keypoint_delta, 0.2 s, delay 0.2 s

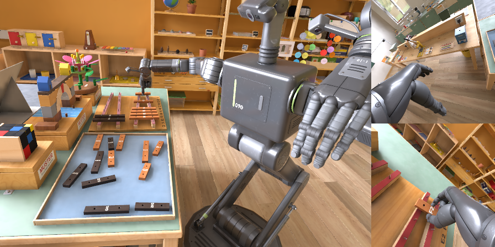R -243 521 1488, 0 100 0, -19 0 98, 10, tips 16 29 124, 15 65 126, 7 44 67, -10 41 60, -22 40 55. L 227 182 337, 0 100 0, 76 0 65, 96, tips 15 12 123, 21 -106 124, 4 -106 125, -13 -107 122, -28 -104 102. Base. Camera 586, 3 44 90, 100 -7 0

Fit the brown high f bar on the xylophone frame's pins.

R500507500501500496499500505t500498500i500504500m500500500r500500500l500500500 L500500500 B500500500
